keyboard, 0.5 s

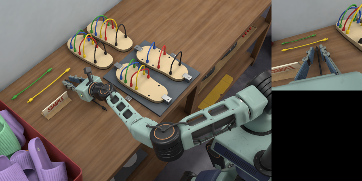R -281 1170 917, -68 45 58, 65 -1 76, 25. Base. Camera 1191, 0 80 60, 100 0 0

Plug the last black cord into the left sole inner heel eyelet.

> x25
